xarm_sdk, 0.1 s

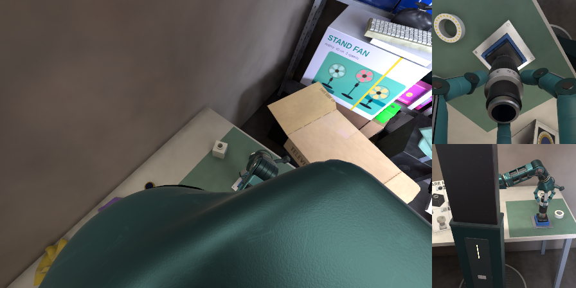R 188 -317 159, 1 0 -100, -55 84 0, 49, tips 0 -33 152, 28 16 152, -29 17 153. Base. Camera 80 -39 915, 37 -28 -89, -61 -79 0
arm.set_servo_cartesian([187.9, -317.5, 158.9, -179.9, 0.4, -146.7])
arm.set_gripper_position(283)
arm.move_thumb(0.0, -32.7, 151.7)
arm.move_index(28.4, 16.4, 152.2)
arm.move_middle(-28.9, 16.7, 152.6)
base.move(0.0, 0.0, 0.0)

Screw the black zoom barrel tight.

arm.set_servo_cartesian([187.1, -317.7, 158.2, -180.2, 0.0, -121.7])
arm.set_gripper_position(307)
arm.move_thumb(0.0, -34.5, 151.7)
arm.move_index(29.5, 16.9, 152.2)
arm.move_middle(-29.8, 17.1, 152.6)
